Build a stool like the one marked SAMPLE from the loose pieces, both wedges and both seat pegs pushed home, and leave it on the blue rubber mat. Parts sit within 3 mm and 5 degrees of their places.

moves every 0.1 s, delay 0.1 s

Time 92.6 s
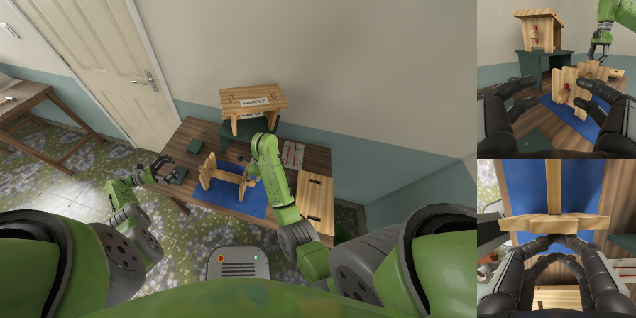C556 R523669340494600502529500596000t518493645i518502644m482504646r482495646e548629268 L427664353590500544544500410056t518536636i518464636m482464636r482536636e421628279

R503500497
Rm500456463
hold
hold
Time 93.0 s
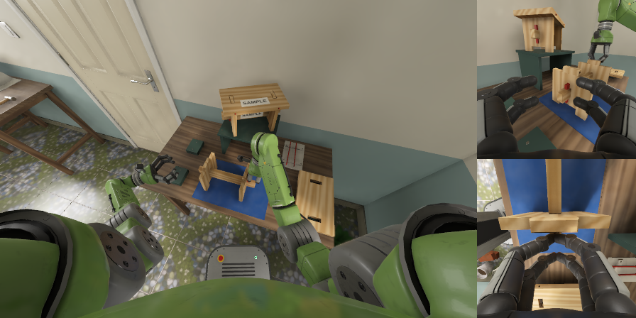C556 R523668339495600502529500596000t518493645i518502644m482504646r482495646e548628267 L428664352590500544544500410056t518536636i518464636m482464636r482536636e421628278

hold
hold
R506499498t500530480i500461469m500458466r500542466
R513498496t500511493i500482489m500479486r500521486
R522496493500499500500t500476502i500523503m500520501r500480501e506494491 Le500501501
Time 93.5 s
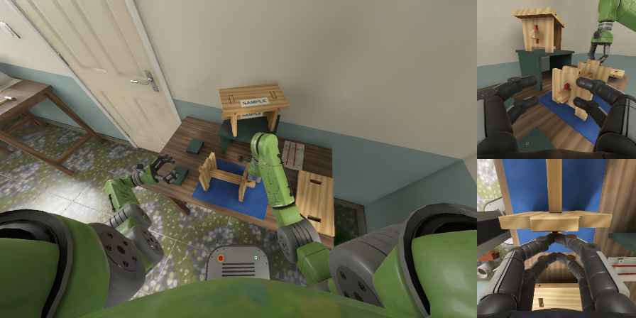C556 R525668339495600501529500596000t518493645i518502644m482504646r482495646e549628266 L428664352590500544544500410056t518536636i518464636m482464636r482536636e421628278

R528494491500497500500t500463503i500546503m500545501r500455501
R527497493499489499500t500460502i500548503m500545502r500455502
R521501497498480498500t500475499m500532500r500468500
R514505502497472496500
